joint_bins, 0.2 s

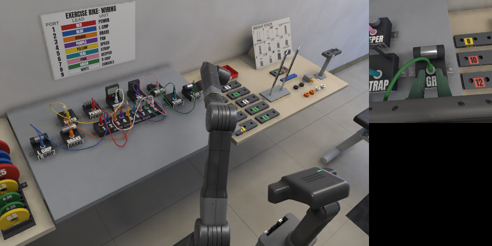R joints 35 44 43 25 61 -40, 688 -406 64, 64 0 -77, -1 -100 -1, 19. Torso joints 220. Base. Camera -215 483 974, 54 -50 -68, -60 -79 12

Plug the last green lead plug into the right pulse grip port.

133 115 131 128 141 129 43 128 128 128 128
